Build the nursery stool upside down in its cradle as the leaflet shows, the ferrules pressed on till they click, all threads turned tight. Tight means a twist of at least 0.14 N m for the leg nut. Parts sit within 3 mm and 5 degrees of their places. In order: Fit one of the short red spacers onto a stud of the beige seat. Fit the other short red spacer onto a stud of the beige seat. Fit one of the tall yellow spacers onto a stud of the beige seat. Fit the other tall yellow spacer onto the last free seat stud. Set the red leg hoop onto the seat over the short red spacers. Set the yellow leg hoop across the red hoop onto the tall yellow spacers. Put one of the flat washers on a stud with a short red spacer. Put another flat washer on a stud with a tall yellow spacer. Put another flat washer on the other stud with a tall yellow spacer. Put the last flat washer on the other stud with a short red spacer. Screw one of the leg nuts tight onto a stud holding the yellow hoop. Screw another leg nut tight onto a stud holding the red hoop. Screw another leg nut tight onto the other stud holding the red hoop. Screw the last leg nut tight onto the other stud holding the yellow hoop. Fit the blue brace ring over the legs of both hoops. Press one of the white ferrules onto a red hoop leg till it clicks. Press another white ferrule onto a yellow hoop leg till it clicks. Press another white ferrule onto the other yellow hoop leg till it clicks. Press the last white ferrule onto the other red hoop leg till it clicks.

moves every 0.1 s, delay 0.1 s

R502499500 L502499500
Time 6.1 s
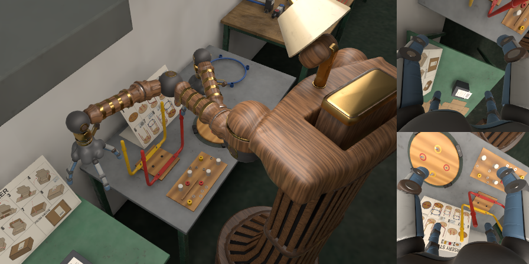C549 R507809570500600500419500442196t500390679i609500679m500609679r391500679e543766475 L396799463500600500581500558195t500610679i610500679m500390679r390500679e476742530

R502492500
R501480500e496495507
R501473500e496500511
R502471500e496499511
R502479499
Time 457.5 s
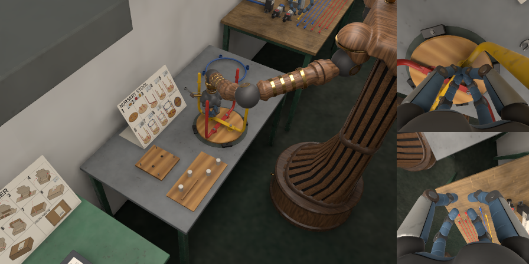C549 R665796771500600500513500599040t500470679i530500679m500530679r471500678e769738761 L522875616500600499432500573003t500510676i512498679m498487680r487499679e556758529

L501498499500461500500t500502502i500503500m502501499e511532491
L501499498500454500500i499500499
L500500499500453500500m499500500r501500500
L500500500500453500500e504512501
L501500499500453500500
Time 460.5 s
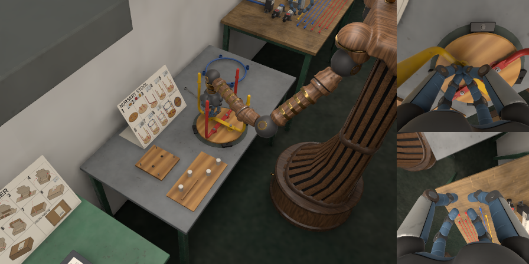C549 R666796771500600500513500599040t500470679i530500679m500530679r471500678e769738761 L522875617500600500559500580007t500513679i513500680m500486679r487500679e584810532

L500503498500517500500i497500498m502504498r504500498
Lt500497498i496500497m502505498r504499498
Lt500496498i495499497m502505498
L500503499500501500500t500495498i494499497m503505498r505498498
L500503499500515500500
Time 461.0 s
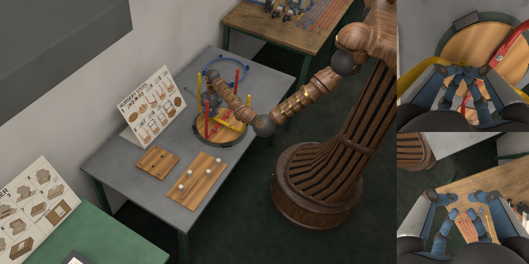C549 R666796771500600500513500599040t500470679i530500679m500530679r471500678e769739762 L522875616499600500581501558006t500513679i513500678m500488679r487500679e581807530

L500503499500536500500e489485495
L500503499501548499500
L500503499501552499500e486479493
L500503499500552500500t500501500i500501501m498500500r499501500
L500503499500551500500m496500499r499502500
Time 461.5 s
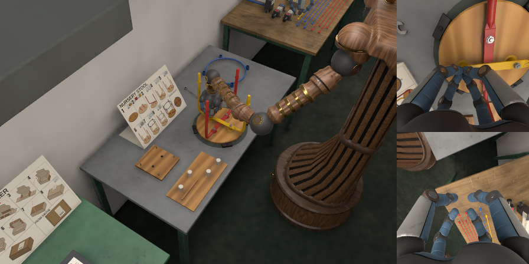C549 R666796771500600500513500599040t500470679i530500679m500530679r471500678e769739762 L522875616500600500599500487004t500512679i512500678m502488679r488499679e575797526

L501503499500551499500t500501500m495500499r499503500e487480497
L501503498500550499500r500502499
L500503498501550500500t500498499i498500499m499501499r501500499e489481499
L500502498501550500500t500496498i498501498m502501499r503498499
L500502498500550500500
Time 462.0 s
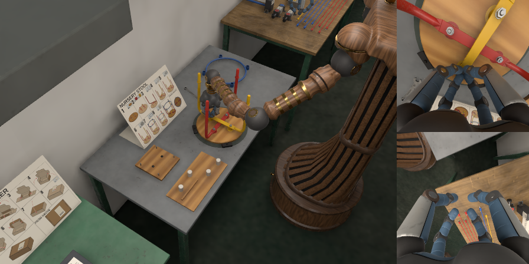C549 R665796771500600500513500599040t500470679i530500679m500530679r471500678e769739761 L522876617500600500555500416008t500514680i513499680m497487678r486502679e569788525

L500502499500550499500t500497499i498501499m504501501r502497500e489482503
L501502499500550499500t500496499i497502499m505502501r503496500
L501502499500550500500t500495498i495503499m506504500
L501502499500550500500t500494498i494503498m505505499r504496499e492484504
L501503499500550499500t500494497i492503496m502507497r504498498
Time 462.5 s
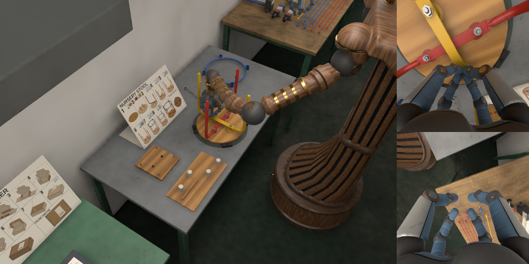C549 R665796771500600500513500599040t500470679i530500679m500530679r471500678e769739762 L522876616500600500464500407008t500513680i514500680m502486681r487499680e565779524

L501503499500549499500t500494496i491502495m498509495r505500496e493486505
L502503499501548500500
L501503499501548500500
L501503499500548500500t500502501i500498499m496501498r499503500e494487506
L501503499500548500500t500503502i500496499m493502497r499505501
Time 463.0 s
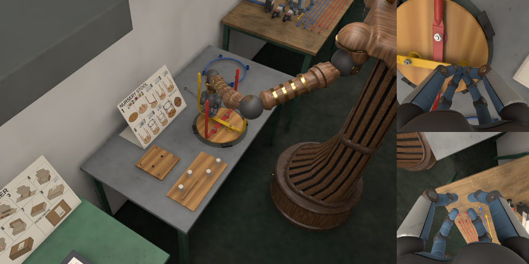C549 R666796771500600500513500599040t500470679i530500679m500530679r471500678e769739762 L522876617500600500404500472004t500511678i512501679m503487680r488498678e561771525

L501503499500548499500t500504503i499496499m492502497r499506502
L501502499500548499500i497498499m493504496r500505501e495490506
L501502499501548500500t500499500i496501499m497505497r503501500e493486508
L501500499501542500500t500496498i495504499m503505499r505496498e491477510
L501497499500524500500
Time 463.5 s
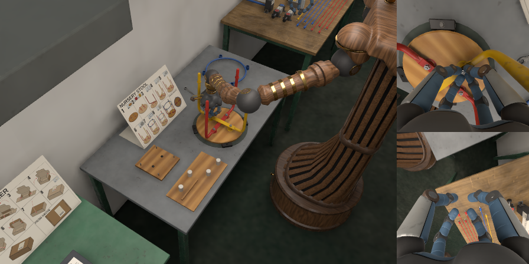C549 R665796771500600500513500599040t500470679i530500679m500530679r471500678e769739761 L522876616500600499419500559007t500515681i513496679m494488677r485505681e558763528

L501495499500501500500t500496497i499505499m509498503r503493497
L501497499500477500500i500505499m511496503r502492497
L501499498500460500500t500499499i500503499m504498501r502497498
L501499498501454500500i500500499m498501499r500502500
L500499499501453500500t500499500i500499500
